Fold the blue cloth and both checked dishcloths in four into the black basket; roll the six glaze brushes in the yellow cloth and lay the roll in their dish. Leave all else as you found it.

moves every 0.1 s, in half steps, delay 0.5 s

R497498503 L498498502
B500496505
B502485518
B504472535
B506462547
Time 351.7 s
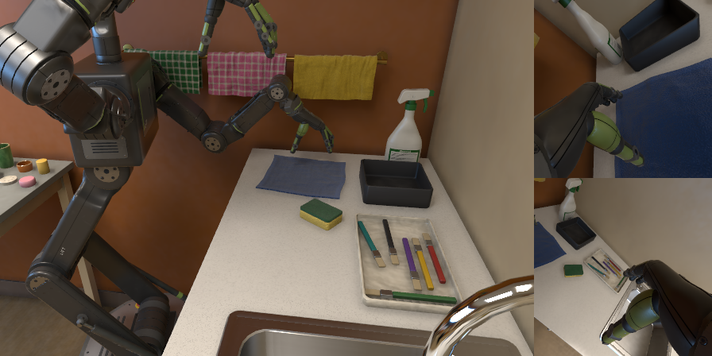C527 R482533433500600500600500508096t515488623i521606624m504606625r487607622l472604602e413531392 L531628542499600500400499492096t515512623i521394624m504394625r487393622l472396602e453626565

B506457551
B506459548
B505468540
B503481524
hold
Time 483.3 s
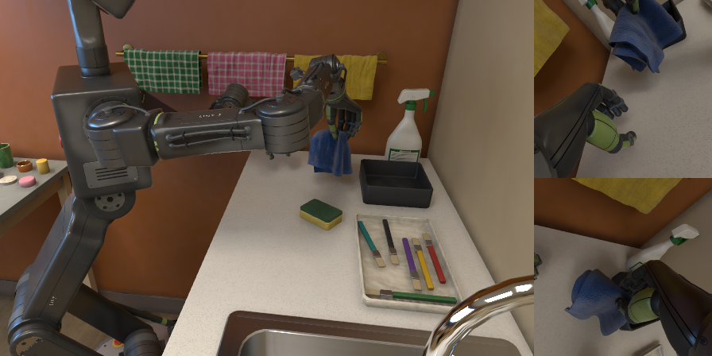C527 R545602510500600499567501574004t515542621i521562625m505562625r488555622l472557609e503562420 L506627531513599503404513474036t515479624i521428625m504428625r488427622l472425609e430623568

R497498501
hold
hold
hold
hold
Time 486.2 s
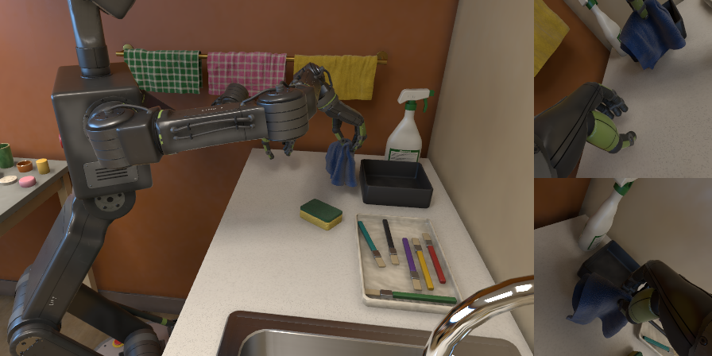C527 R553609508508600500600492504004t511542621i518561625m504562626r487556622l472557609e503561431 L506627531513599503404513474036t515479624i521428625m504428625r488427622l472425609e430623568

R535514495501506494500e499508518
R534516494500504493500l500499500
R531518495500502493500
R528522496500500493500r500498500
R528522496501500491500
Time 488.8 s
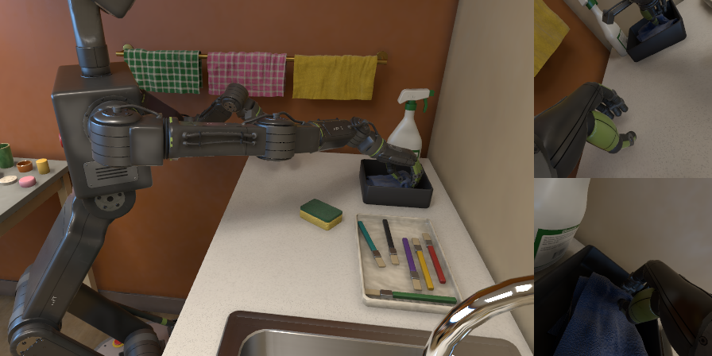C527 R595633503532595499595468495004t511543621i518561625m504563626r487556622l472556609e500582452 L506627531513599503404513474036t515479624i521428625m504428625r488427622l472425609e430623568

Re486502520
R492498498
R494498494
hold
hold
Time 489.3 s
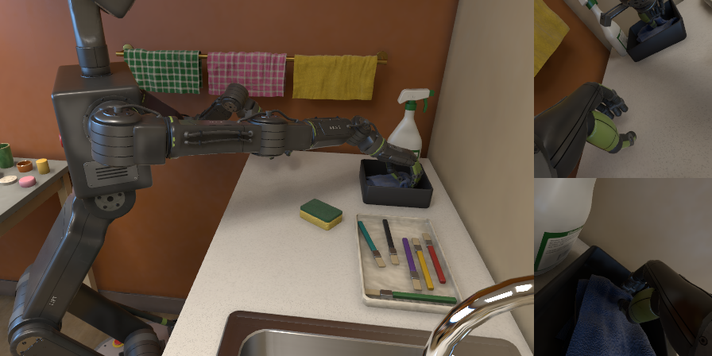C527 R596634505530595498595470493004t511543621i518561625m504563626r487556622l472556609e495584462 L506627531513599503404513474036t515479624i521428625m504428625r488427622l472425609e430623568

hold
R493496496
hold
R495494497
hold
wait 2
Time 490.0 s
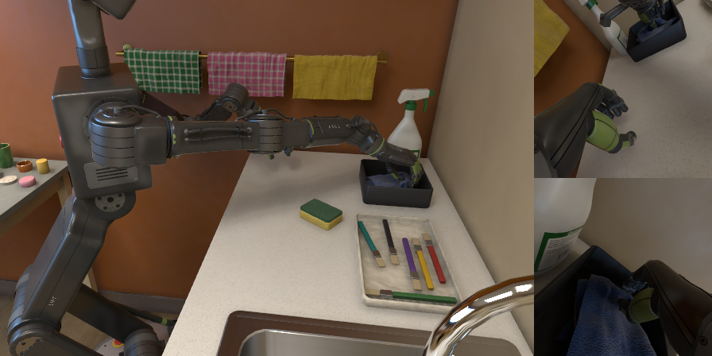C527 R596634505530596497595470493004t511543621i518561625m504563626r487556622l472556609e494584465 L506627531513599503404513474036t515479624i521428625m504428625r488427622l472425609e430623568

Rt508525487i502480492m500488494r500500499l500502500
Rt506509497i502491497m500496497r500506500l500507501
Rt504488502i503504499m500504498r501508499l500510501
Rt504481503i502509500m500506499r500512499l500512500
Rt503480503i501509500m500506500r500510500l501507499
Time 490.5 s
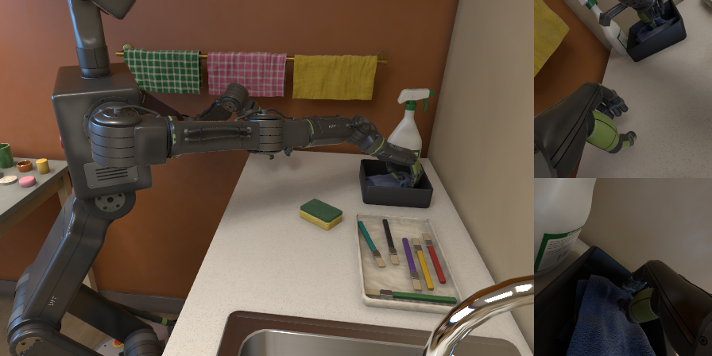C527 R596634505529596497595470493004t511543621i518561625m504563626r487556622l472556609e494584465 L506627531513599503404513474036t515479624i521428625m504428625r488427622l472425609e430623568

Rt502484502l500506499
Rt501489501i500501500
hold
hold
hold
Rt500504500i500498500m500499500r500494500l501495500
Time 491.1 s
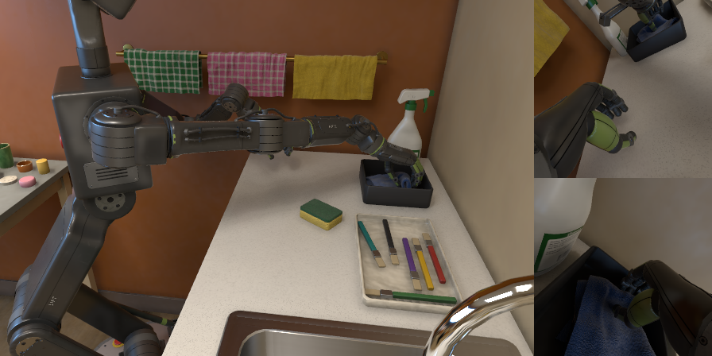C527 R596634505530595497595470493026t515527624i521569625m504569625r487568621l472569609e494584465 L506627531513599503404513474036t515479624i521428625m504428625r488427622l472425609e430623568

Rt500513498i500494499m500497499
Rt501520496i500491498m500495499
R495484497501498498500t501516496m500495499r500498500l500497500
R496460495502496497500t500505499r500497500l500497500
R496442491500496496500t499497501i500500501r500496500l500496500
R492440493500494496500t499495502m500499501
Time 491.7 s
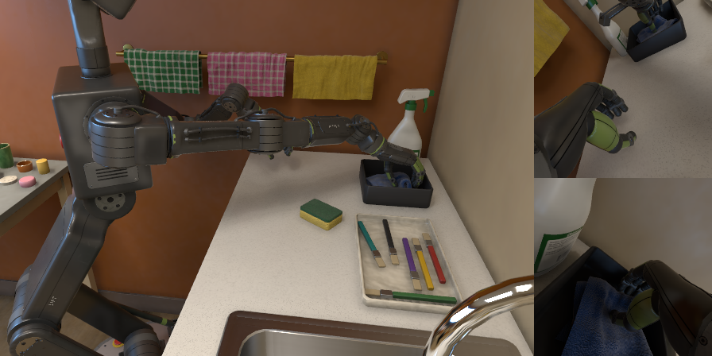C527 R596634505530595497595470492034t516521624i521570625m504570625r487569622l472571609e494584465 L506627531513599503404513474036t515479624i521428625m504428625r488427622l472425609e430623568

R483442497502490497500t499495502i500501501l500498500e521472449
R472444497501488498500r500498500l500498500
R461448496501488498500i500499500m500499500r500498500l500497500
R452454495501488498500t500493500i500507500m500506500r500509500l500510500
R449456496500488500500r500509500l500510500
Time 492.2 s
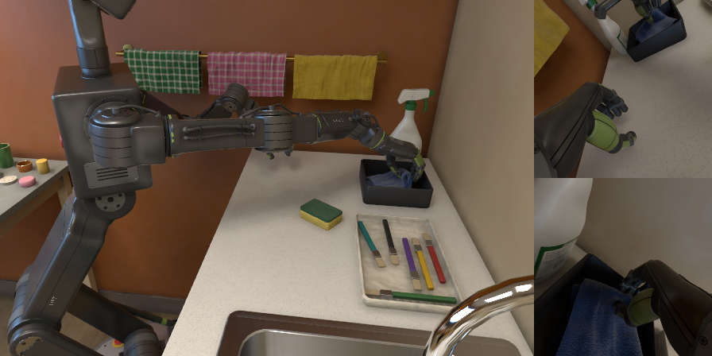C527 R596627505531595498595469495013t516536622i521562624m504565624r487562622l473564609e499578456 L506627531513599503404513474036t515479624i521428625m504428625r488427622l472425609e430623568

R466470499500490500500t500494500r500509500l500509500
R487490499
hold
hold
hold
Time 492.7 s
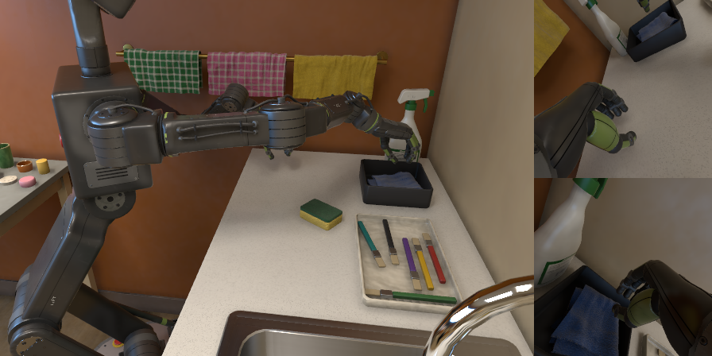C527 R588614504534594502594466504020t515529624i521564625m504565625r487561622l473563609e503569438 L506627531513599503404513474036t515479624i521428625m504428625r488427622l472425609e430623568

R495494497t500498500i500502500m500502500r500502500l500502500 L502494497t500501500i500499500m500499500r500499500l500499500
R489478487500494496500t500492500i500508500m500508500r500508500l500508500 L529480487501498494500t500505500i500495500m500495500r500495500l500495500
R484462476501486494500m500507500 L556464475503494490500e550464478
R480456472502484492500 L565454469504492489500t500504500e559440486
R480452472501484491500i500501500 L563448472504492489500e555432493
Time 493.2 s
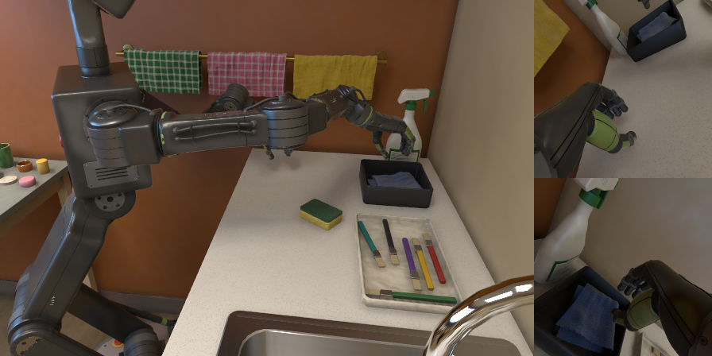C527 R584611503534594504594466508031t515524624i521570625m504570625r487570622l472572609e504567433 L506627531513599503404513474036t515479624i521428625m504428625r488427622l472425609e430623568

R481452477500484493500 L553446480503494488500e545444487
R481450482501484494500 L543444486503494488500e538458478
R480448483502482492500 L531442490504492486500
R481444484503482490500 L522438494505492487500
R483442485503482490500 L517432498505492487500
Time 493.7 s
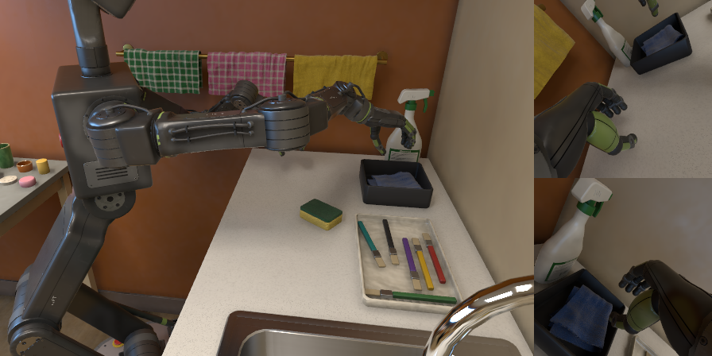C527 R581604499537593507591462515046t515516624i521578625m504577625r487578622l472580609e504564424 L516621527518598506406519471045t515483624i521423625m504423625r488422622l472420609e439616565

R483442485503480490500 L512426503506492485500
R483440485503480490500e484482460 L510422506506490485500
R482438487505480491500 L508420507506490485500
R483438490505480491500 L506420510506490485500
R483438493505480491500 L503418511506490485500e515452495
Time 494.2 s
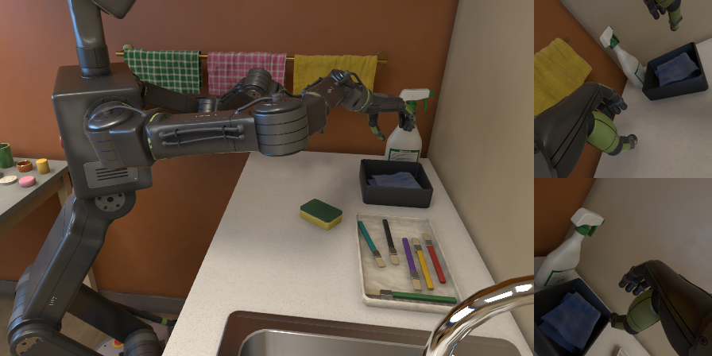C527 R577591494543589515584455529047t515516624i521578625m504578625r487578622l472580609e501560410 L529605523528595511411530465046t515484624i521423625m504423625r488422622l472420609e449604560

R484438495505480491500 L501420510506490485500e512452495
R484440500505480491500 L497422512506490485500e510456494
R486440504507480492500 L493422512508488486500e510456492
R487442506506480494500 L490424513508488486500e508452495
R486440508506480494500 L487424513508488486500e507456492
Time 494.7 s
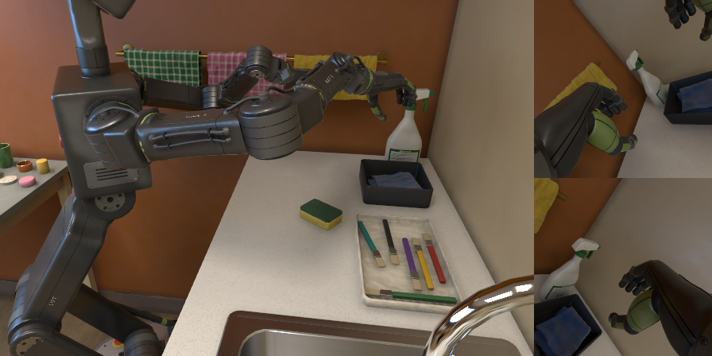C527 R573575490546584527573446542047t515516624i521578625m504578625r487578622l472580609e497556399 L533584525539590520420544460046t515484624i521423625m504423625r488422622l472420609e454592557

R486442512507478492500 L483424518509488489500e505456496
R485442517507478492500 L480424518509488489500
R487446518506482494500 L480428518507488488500
R490466513503490495500 L487456511505492491500
R494490506501496498500
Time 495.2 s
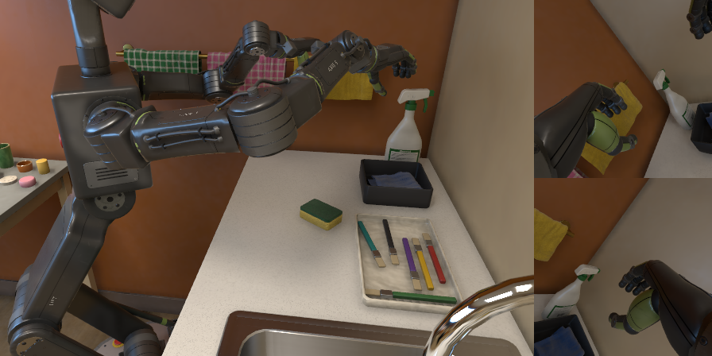C527 R570558491546579540560439552047t515516624i521578625m504578625r487578622l472580609e494552395 L533563528548582531431557456046t515484624i521423625m504423625r488422622l472420609e457579556

hold
L497498501
hold
hold
L494498503
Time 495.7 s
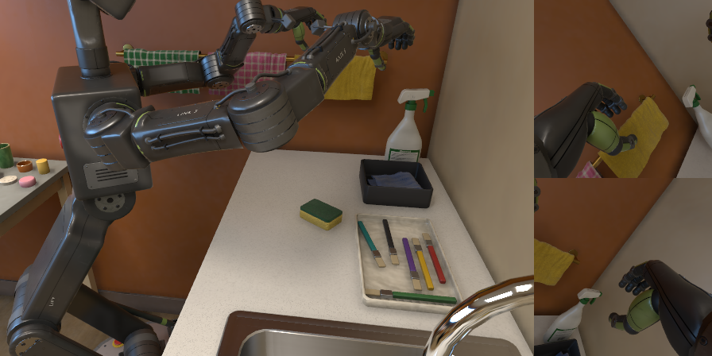C527 R567545494543574551547433557047t515516624i521578625m504578625r487578622l472580609e494551397 L530545532552574541442567454046t515484624i521423625m504423625r488422622l472420609e457569555

R495498504
hold
R496498502 L496498502
hold
hold
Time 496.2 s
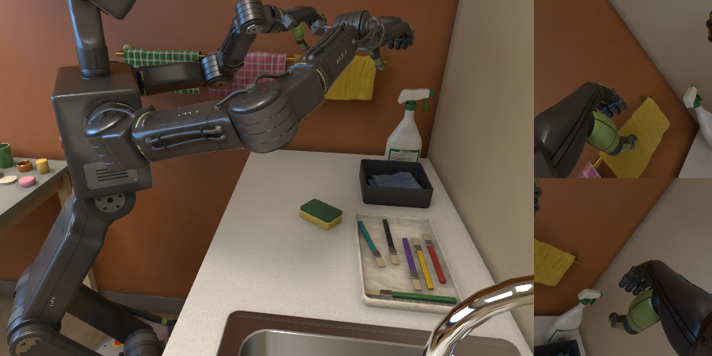C527 R567545494542574552547433557047t515516624i521578625m504578625r487578622l472580609e494551397 L530545532552574542442567454046t515484624i521423625m504423625r488422622l472420609e457569555

B499499503
B495497512
B489494524
B483490537
B479487548
B475484557
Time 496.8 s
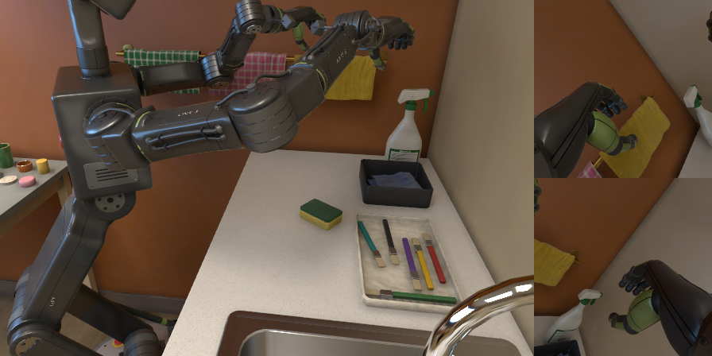C527 R567545495542574552547433557047t515516624i521578625m504578625r487578622l472580609e495551397 L530545533552574542442567454046t515484624i521423625m504423625r488422622l472420609e457569555

B472482564
B469480570
B468479574
B468479575
B468479574
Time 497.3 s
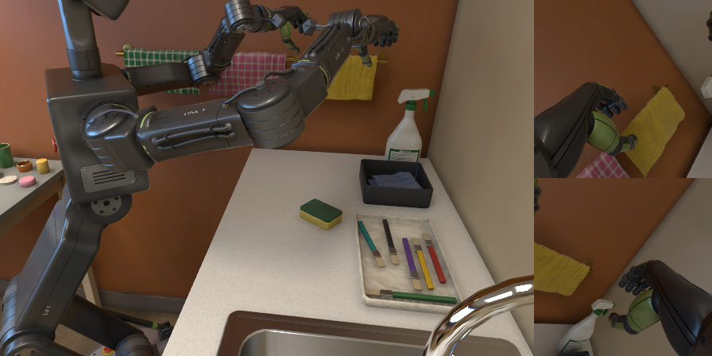C527 R560545507537574556541433562047t515516624i521578625m504578625r487578622l472580609e498551401 L518545541547574547447567448046t515484624i521423625m504423625r488422622l472420609e444569555

B469480571
B472481566
B475483558
B478486549
B483490538
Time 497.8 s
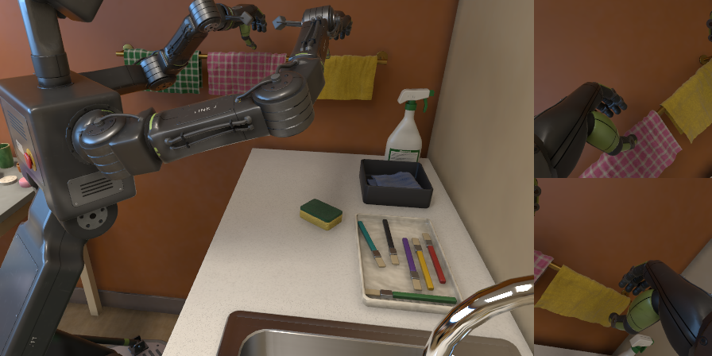C527 R535545532520574564523433571047t515516624i521578625m504578625r487578622l472580609e503551415 L486545554533574558463567436046t515484624i521423625m504423625r488422622l472420609e410569548

B489493526
B494497514
hold
hold
hold
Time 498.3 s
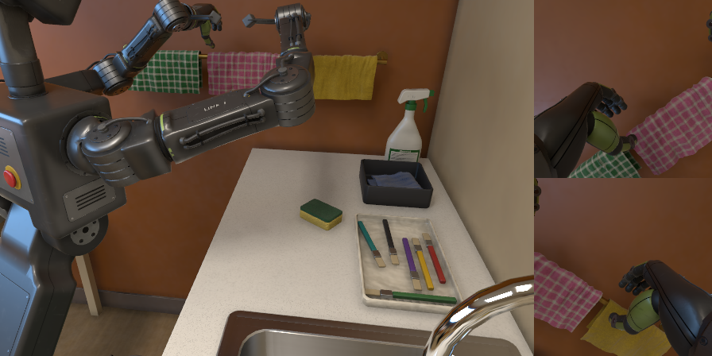C527 R508545549504574567505433574047t515516624i521578625m504578625r487578622l472580609e505551427 L455545558518574564479567429046t515484624i521423625m504423625r488422622l472420609e383569534

hold
hold
hold
hold
hold
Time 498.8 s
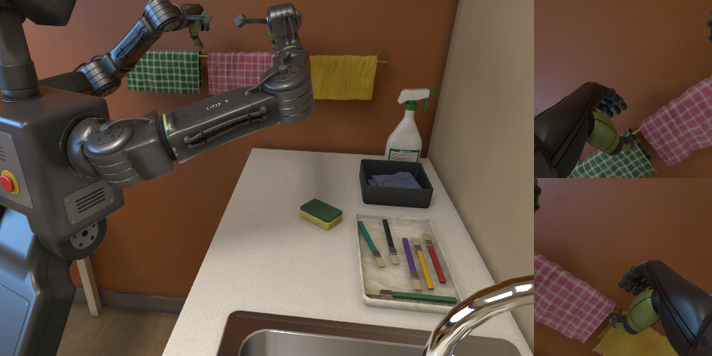C527 R502545552501574567501433574047t515516624i521578625m504578625r487578622l472580609e505551430 L448545558515574565483567428046t515484624i521423625m504423625r488422622l472420609e378569530

hold
hold
R498500511t500497500i500504500m500504500r500504500l500504500 L502504510t500504500i500496500m500496500r500496500l500497500
R500504523 L507510523
R501508530 L508516531l500497500
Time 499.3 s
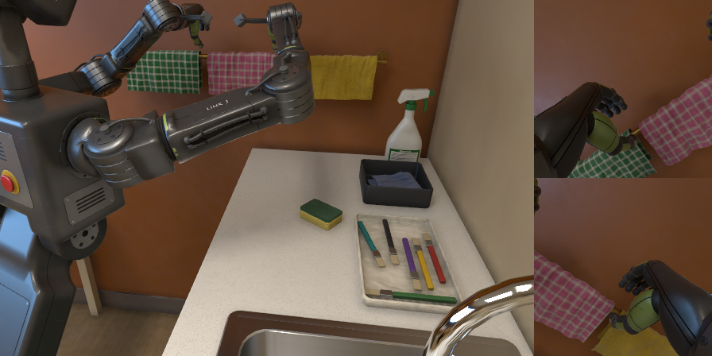C527 R502545551501574567501433574047t515516624i521578625m504578625r487578622l472580609e505551430 L449545558515574565483567428046t515484624i521423625m504423625r488422622l472420609e378569530

R498512529 L506518532
R497512527 L504518528
R500512523 L505516524
R500514523 L504518522
R499516524 L504520522
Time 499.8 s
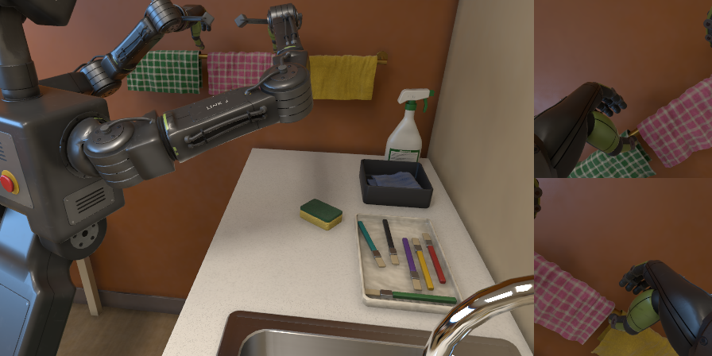C527 R502545554501574567501433574052t515514624i521580625m504580625r487581622l472583609e505551433 L450546560515574565483567428052t515487624i521420625m504420625r488419622l472417609e378570530

R496520523 L502522523
R496524523 L502522523
R495524521 L502524523
R496524519 L501522519
R495514510 L498514511
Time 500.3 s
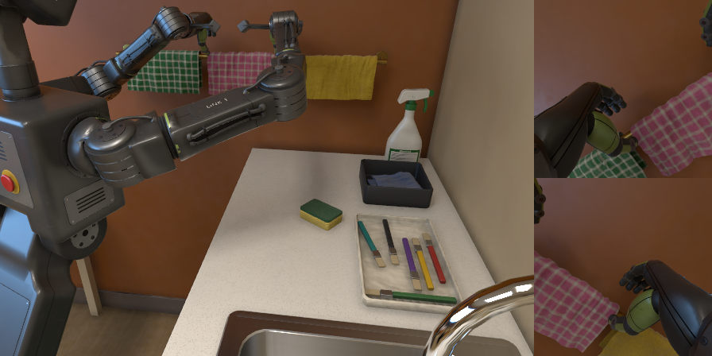C527 R503550562501574567501433574053t515513624i521581625m504581625r487582622l472584609e503553439 L452552568515574565483567428054t515488624i521419625m504419625r488418622l472416609e377573531

hold
hold
hold
hold
hold
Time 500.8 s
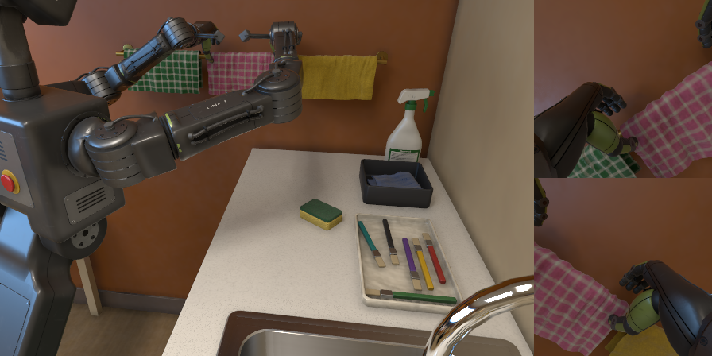C527 R503557569501574567501433574053t515513624i521581625m504581625r487582622l472584609e501557445 L454559575515574565483567428054t515488624i521419625m504419625r488418622l472416609e376577532

hold
L497498499
L497498499
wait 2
R496500500 L496500501
R497504503 L497504503
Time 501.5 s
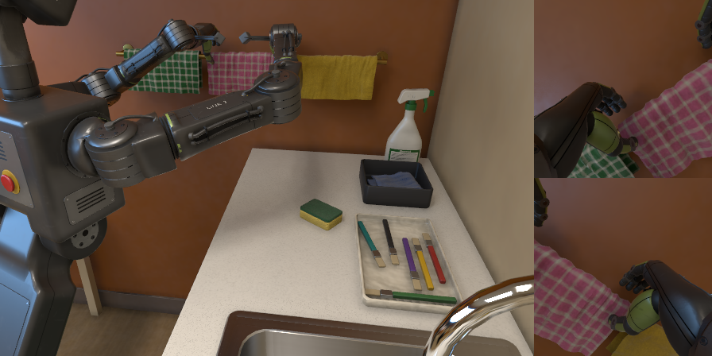C527 R503557569501574567501433574053t515513624i521581625m504581625r487582622l472584609e501557445 L454559575515574565483567428054t515488624i521419625m504419625r488418622l472416609e376578532

R496506506 L498506505
R496506506 L498506507
R496504506 L497506508
R495504504 L496506506
R495506504 L498504505
R496508506500502500500 L498504505
R496506506 L500506506500502500500
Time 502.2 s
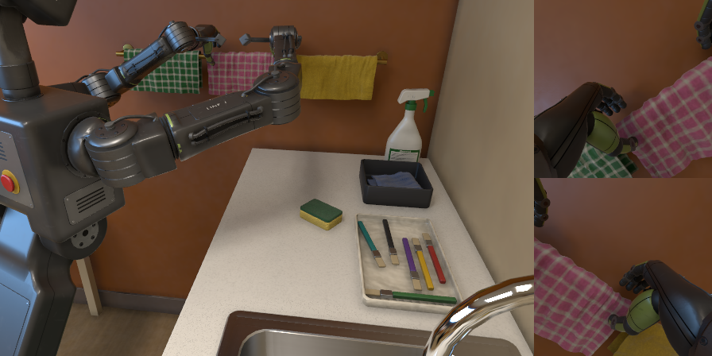C527 R503559570501574567501433574053t515513624i521581625m504581625r487582622l472584609e501558446 L454561576515574565483567428054t515488624i521419625m504419625r488418622l472416609e375579532

R496506506 L498508507
R496506506 L496506506
R495504504e494500511 L498506505e496496500
R496502501e495498508 L498504505e497498499
Le502500499
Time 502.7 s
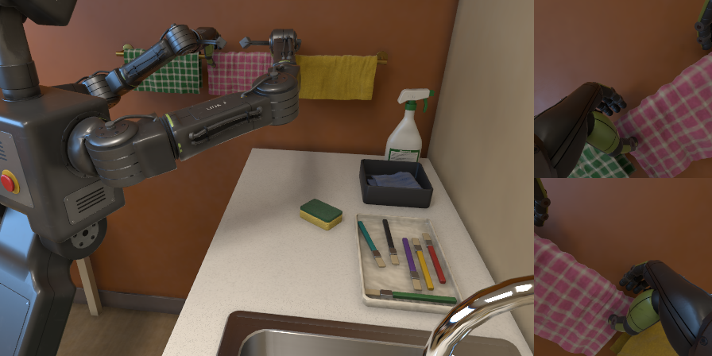C527 R504561572502574567502433574053t515513624i521581625m504581625r487582622l472584609e500559448 L454563578515574565483567428054t515488624i521419625m504419625r488418622l472416609e375580532

hold
hold
hold
R496498500
hold
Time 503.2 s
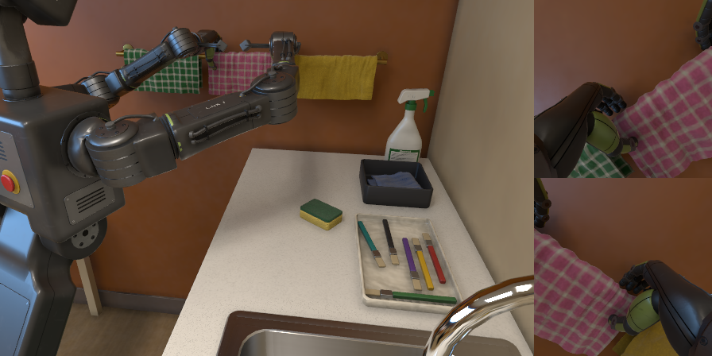C527 R504563574502574567502433574053t515513624i521581625m504581625r487582622l472584609e499559449 L455565580515574565483567428054t515488624i521419625m504419625r488418622l472416609e374580533

Rt500506500i500495500m500495500r500495500l500495500 Lt500494500i500505500m500505500r500505500l500506500
hold
Ri500495500m500495500r500495500l500495500 Li500505500m500505500r500505500l500506500
Rt500503500i500495500m500495500r500494500l500495500 Lt500496500i500505500m500505500r500505500l500506500
Rt500503500i500495500m500495500r500494500l500495500 Lt500496500i500505500m500505500r500505500l500506500
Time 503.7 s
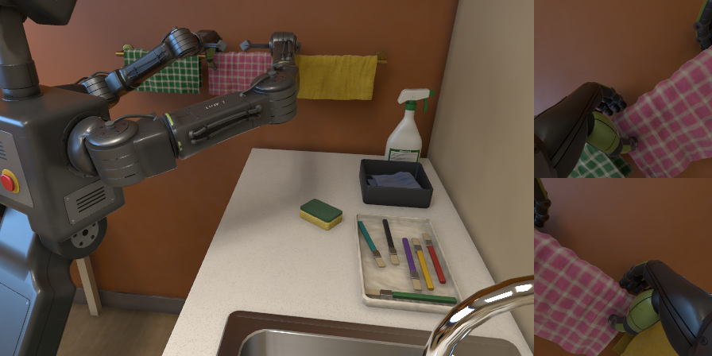C527 R504563574502574567502433574053t515513624i521581625m504581625r487582622l472584609e499559449 L455565580515574565483567428054t515488624i521419625m504419625r488418622l472416609e374580532

Rt500503500i500496500m500495500r500494499l500495500 Lt500496500i500505500m500505500r500505500l500506500
Rt500503500i500496500m500495500r500494499l500495500 Lt500496500i500505500m500505500r500505500l500506500
Rt500503500i500496500m500495500r500494500l500495500 Lt500496500i500505500m500505500r500505500l500505500
Rt500503500i500496500m500495500l500495500 Lt500496500i500505500m500505500r500505500l500505500
Rt500503500i500496500m500495500r500495500l500495500 Lt500495500i500505500m500505500r500505500l500505500
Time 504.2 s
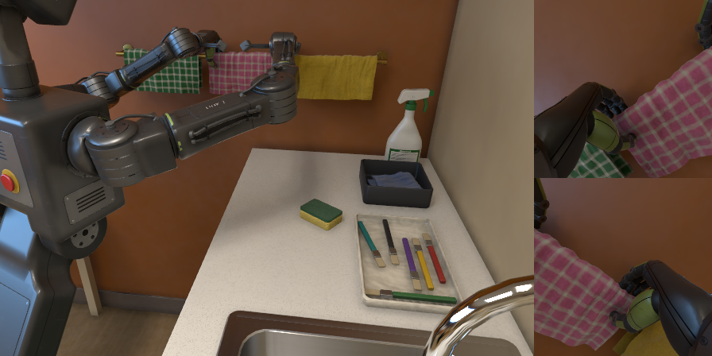C527 R504563574502574567502433574040t515519624i521574625m504574625r487574622l472576609e499559449 L455565580515574565483567428040t515481624i521426625m504426625r488426622l472425609e374580533

Rt500503500i500496500m500495500r500495500l500495500 Lt500495500i500505500m500505500r500505500l500505500
Rt500504500i500496500m500495500r500495500l500495500 Lt500495500i500505500m500505500r500505500l500505500
Rt500499500i500496500m500495500r500495500l500495500 Lt500495500i500505500m500505500r500505500l500505500
Ri500496500m500495500r500495500l500495500 Lt500495500i500505500m500505500r500505500l500505500
Ri500496500m500495500r500495500l500495500 Lt500495500i500505500m500505500r500505500l500505500
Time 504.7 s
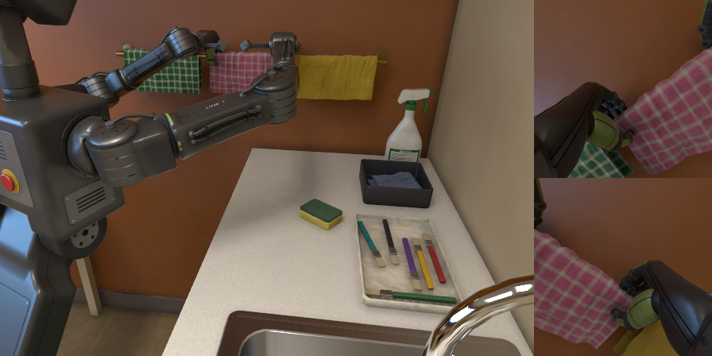C527 R504563574502574567502433574028t515523624i521568625m504566625r487566622l472568609e499559449 L455565580515574565483567428026t515475624i521434625m504434625r488434622l472434609e374580533

Ri500495500m500495500r500495500l501494500 Lt500495500i500505500m500505500r500505500l500505500
Ri500495500m500495500r500494500l501494500 Lt500494500i500506500m500505500r500505500l500505500
Ri500495500m500495500r500494500l500494500 Lt500493499i500507499m500506499r500505500l501500500
Ri500495500m500494500r500494500l500497500 Lt500496499i500505499m500507499r500506500l501499500
Ri500495500m500494499r501494499l500500499 L497500497i500504499m500507499r500506499
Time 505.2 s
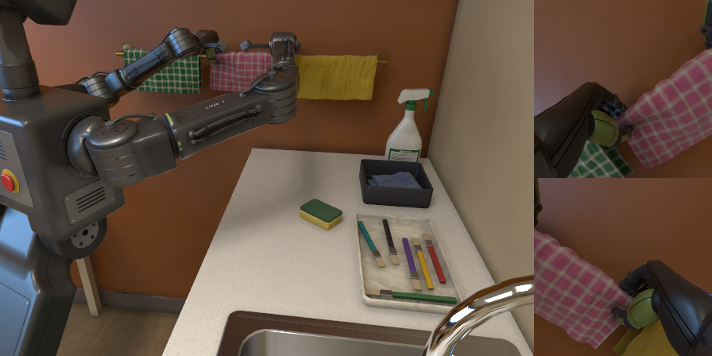C527 R504563574502574567502433574020t515524624i521561625m504558625r487558622l472560609e499559449 L455565580515574565483567428011t515468625i521442626m504442626r488441622l472442609e374580533

R496498495498500501500i500494499m500495499 Lt500492498i500506498m500503498r500504499
Ri500493498 Lt500487496i499509497m500503497
Rt500504500i500495499m500498499 Lt501482495i499511497m500504497r501504498l500501500
R495498493t500509499i499494498m501497498r500497499 Lt501480494i499512496m500505497
Rt501514498i499490497m501495498
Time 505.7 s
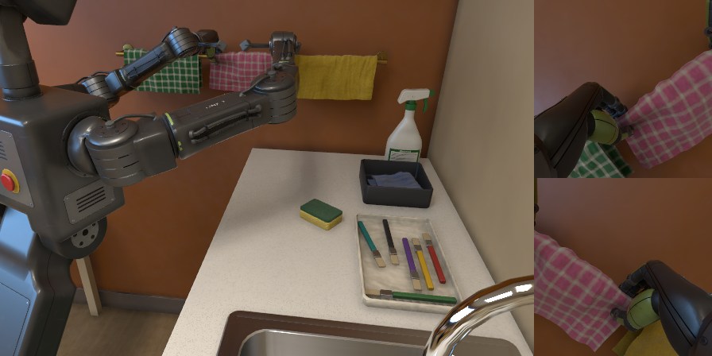C527 R504563574502574567502433574014t515524624i521555626m504551626r487551623l472554610e499559449 L455565581516574565482567428009t515468626i521443627m504446627r487448623l473444609e374580533

Rt501514497i499488496m501494498 L497498497
Rt501512497
Rt501512497i498487495
hold
hold
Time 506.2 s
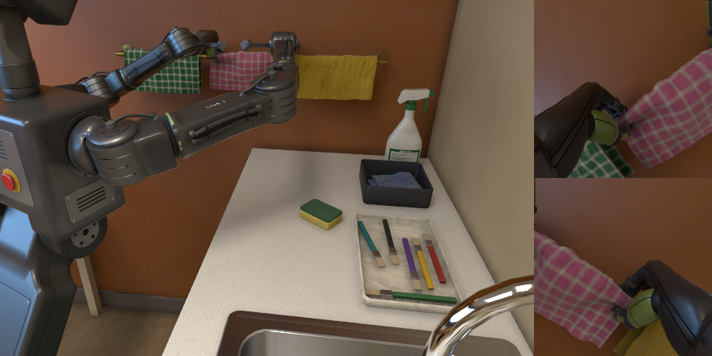C527 R504563575501575567502433575007t515529624i521555627m504549626r487550623l472554609e499559450 L455565581516574565483567428007t515467625i521443627m504446626r487449622l473444609e374580533

hold
R496498495
hold
Rm500495497
hold
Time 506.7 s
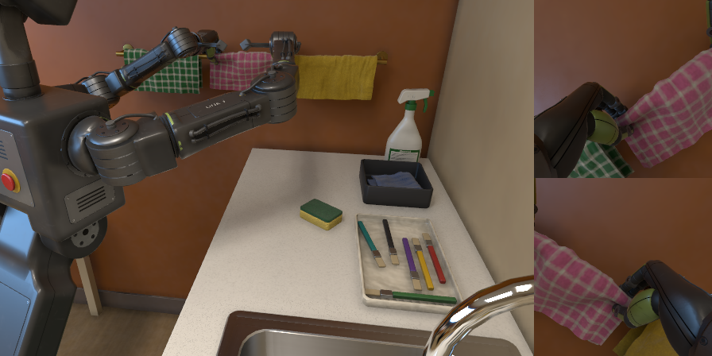C527 R504563575501575567502433575005t515531624i521554627m504548626r487550623l472554609e499559450 L455565581516574565482567428007t515467625i522444627m503446626r487449622l473444609e374580533

Ri499488496
Rt501509498i500492498m500500499r500502499l500503501 Lt501486496i499508497m501502498r500499499l499498500
Rt500501499i500504499m500512500r500510500l499509501 Lt500497498i499497499m500493499r500493500l498492500
Rt500495501i500512499m500519500r499521501l500512501 Lt500507499i500489499m500488499r499485500l500486500
Rt499493501i499514499m500515500r500515500l501513500 Lt500510500i500488499m500487500r500484500l500490500
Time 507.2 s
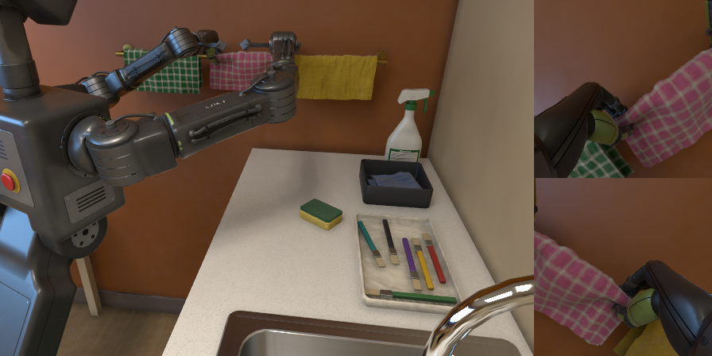C527 R504563575501575567502433575005t515531624i521554626m504548626r487549623l472554609e499559450 L455565581516574565482567428007t515467625i522444627m503446626r487449622l473444609e374580533

R495496498i500512500m500511500r501508498l501508499 Lt500510500m500490500r501489499l501492500
Rt500497500i500505499r501504498l500505499 Lt500504500m500495500r501495499
hold
hold
hold
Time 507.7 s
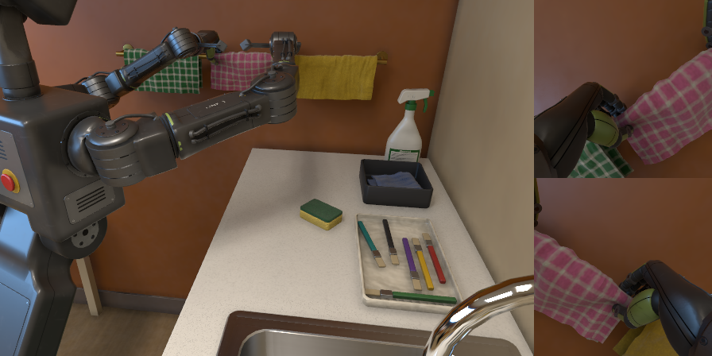C527 R504563574501575567502433575017t515529624i521561626m504562626r486564623l472565610e499559450 L455565580516574565482567428017t515469624i521437626m504437625r487438622l472434610e374580532

hold
R496496491 L495496493
R495496482 L493494488
R496494478 L492492486
R497494480 L492492486
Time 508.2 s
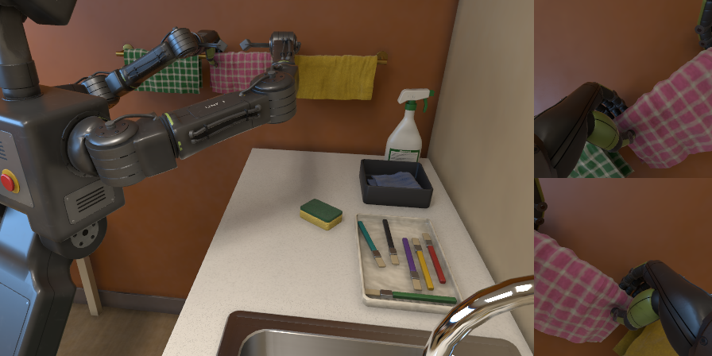C527 R504563574501575566502434575029t515524624i521569625m504569626r487570621l472572609e499559450 L455565580515574565482567428031t515476624i521430626m504430625r488430621l473429610e374580532

R495496487
L497498497
hold
Rm500500499
hold
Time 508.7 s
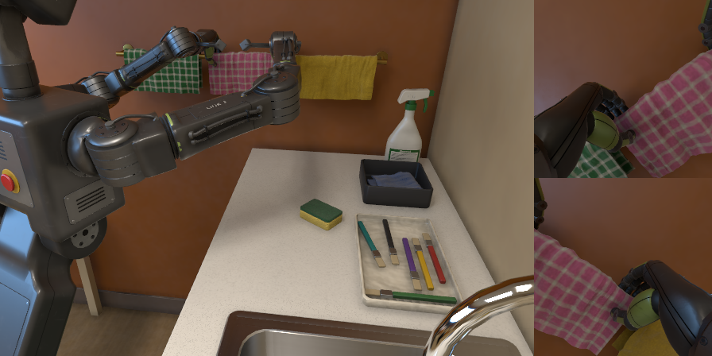C527 R504562571501575567502433574030t515524624i521570625m504569626r487570621l472572609e501558447 L454564578515574565483567428031t515476624i521430626m504430625r488430621l473429610e374580532

Rt500505500i500496500m500494499r500496500l500495500 Lt500494500i500506500m500505500r500504500l500505500
Rm500495500
Ri500496500m500495500r500496500l500495500 Lt500495500i500506500m500505500r500504500l500505500
Rt500504500i500495500m500494500r500496500l500495500 Lt500496500i500508499m500505500r500504500l500506500
Rt500504500i500495500m500494499r500496500l500495500 Lt500496500i500508499m500506500r500504500l500506500
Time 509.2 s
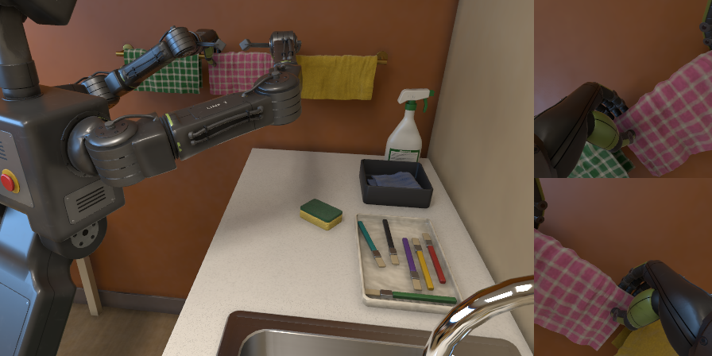C527 R504562570501575567502433575030t515524624i521570625m504570625r487570621l472572609e501558446 L454564578515574565483567428031t515476624i521430626m504430625r488430621l473429610e374580532

Ri500494500m500493499r500495500l500495500 Lt500496500i500504499m500506499r500504500l500506500
Rt500504500i500493500m500498499r500495500l500495500 Lt499496500m500508499r500505500l500506500
Rt500504500i500492499r501494500l500495500 Lt499495500m500503499r500505500l500506500
Rt500504500i500496499r501493499l500495500 Lt500495500r500506500l500506500
Rt500505500r501498499l500495500 Lt500493499r500502499l500506500
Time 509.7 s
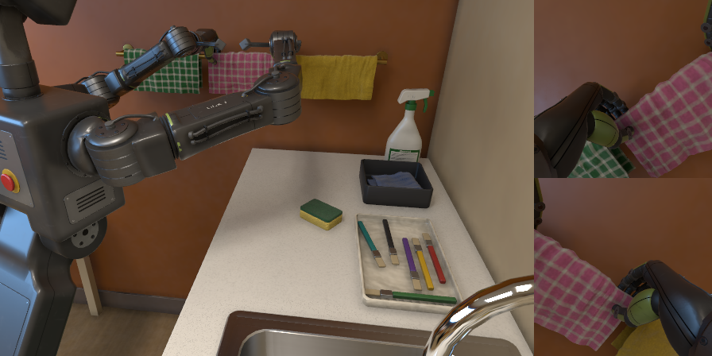C527 R504562571501574567502433574022t515530624i521568626m504567627r487566622l472564609e501558446 L454564578516574565483567428019t515469625i522434626m504435626r488436621l472436610e374580532

Rl500495500 Lt500492499l500506499
Rt500506499l501495500 Lt500493498i499505499m501505498r501504498l500495499
Rt500507499l501495500 Lt501489496i499508498m501506497r501503499
Rt500504499i499495499l500497500 Lt501488496i499509498m501507498l500496500
Rt500508498i499492498m501496499l500508500 Lt501487496m500508498
